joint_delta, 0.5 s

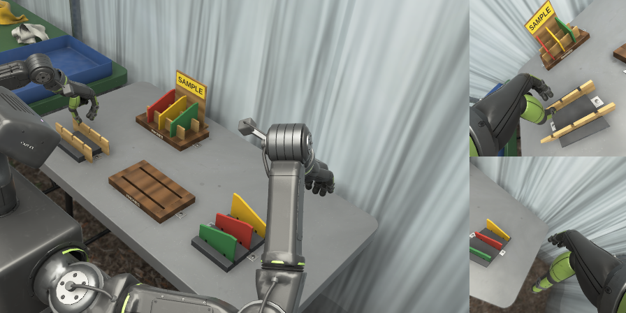R joints 117 67 -71 98 -93 100 -150, 445 -362 293, 0 0 -100, 100 0 0, 96, tips 15 -12 123, 21 106 124, 4 106 125, -13 107 122, -28 104 102. L joints 93 82 -82 106 79 -64 23, 485 409 90, 4 0 -100, -100 6 -4, 21, tips 15 -29 124, 24 -65 125, 7 -65 125, -10 -41 66, -21 -39 59. Torso joints 244. Base. Camera -253 -701 945, 65 47 -60, 64 -76 11

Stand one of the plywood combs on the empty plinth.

L494501498497501509492501t500500500i500500500m500500500r500500500l500500500 B500500500
